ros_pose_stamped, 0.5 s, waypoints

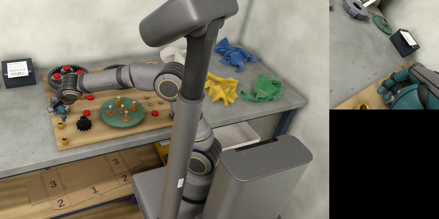R 420 380 70, 0 -1 -100, 95 32 0, 36, tips 13 15 105, 20 63 105, 5 64 105. Base. Camera -464 419 814, 69 -35 -63, -38 -92 10
pose: {position: {x: 0.4204, y: 0.3803, z: 0.0704}, orientation: {x: 0.584, y: 0.812, z: -0.004, w: 0.002}}
gripper: {position: 0.0356}
thumb: {thumb_x: 0.0126, thumb_y: 0.0152, thumb_z: 0.1045}
index: {index_x: 0.0204, index_y: 0.0633, index_z: 0.1053}
middle: {middle_x: 0.0053, middle_y: 0.0636, middle_z: 0.1054}
base: {forward: 0.0000, left: 0.0000, turn_left: 0.000}

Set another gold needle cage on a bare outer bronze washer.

pose: {position: {x: 0.4190, y: 0.3845, z: 0.0313}, orientation: {x: 0.583, y: 0.812, z: -0.002, w: 0.002}}
gripper: {position: 0.0355}
thumb: {thumb_x: 0.0126, thumb_y: 0.0171, thumb_z: 0.1045}
index: {index_x: 0.0204, index_y: 0.0618, index_z: 0.1053}
middle: {middle_x: 0.0053, middle_y: 0.0621, middle_z: 0.1053}
base: {forward: -0.0001, left: 0.0000, turn_left: 0.000}
